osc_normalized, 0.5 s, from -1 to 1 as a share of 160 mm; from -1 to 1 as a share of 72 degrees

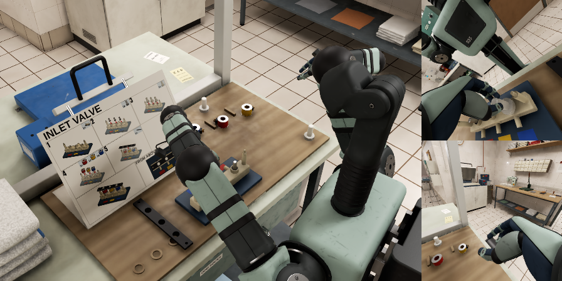R 383 -440 273, 67 22 -71, 33 -94 1, 14, tips 13 21 105, 13 58 106, 5 36 62, -8 34 55. L 446 -37 117, -1 0 -100, 98 20 -1, 10, tips 14 -29 104, 20 -50 105, 5 -53 105, -8 -36 47. Camera -71 648 1060, 43 -59 -68, -81 -59 0

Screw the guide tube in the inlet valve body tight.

[0.000, 0.003, 0.001, 0.000, 0.000, 0.000, 0.65, 0.000, 0.000, 0.000, 0.000, 0.000, 0.000, 0.000, 0.000, 0.000, 0.000, 0.000, 0.000, -0.002, 0.004, 0.000, 0.000, -0.002, -0.003, 0.71, 0.018, 0.068, 0.020, 0.009, -0.049, 0.016, 0.000, -0.048, 0.015, 0.000, 0.000, 0.000]
